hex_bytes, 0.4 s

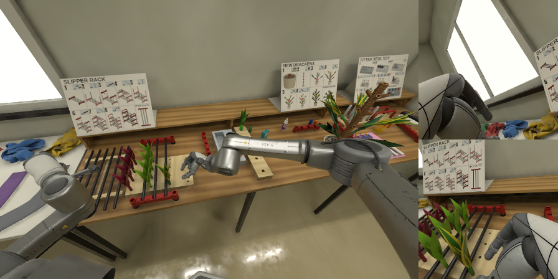R -108 558 391, -65 73 -19, -22 6 97, 14, tips 15 29 134, 16 72 135, 7 47 80, -11 44 71. L -553 453 350, -55 68 48, 63 72 -30, 14, tips 15 -29 134, 17 -72 135, 7 -47 80, -11 -44 71. Base. Camera 713, 0 69 73, 100 0 0

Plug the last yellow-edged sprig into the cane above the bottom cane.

82C997A9276B5C77F6DC3800800800800800800800800800800800800800800800800800800DD1800800800800800800800800800800800800800800800
